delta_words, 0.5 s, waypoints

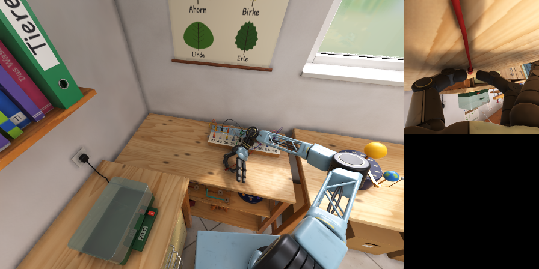R 166 919 586, -57 69 -44, 48 -16 -86, 17, tips 0 -21 157, 30 125 157, 0 19 160, -30 125 157. Base. Camera 932, 0 72 70, 100 0 0

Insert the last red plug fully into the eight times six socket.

R left 3 down 3 near 1 tipaway 0 close 9t500505500i500500500m500495500r500500500 B500500500
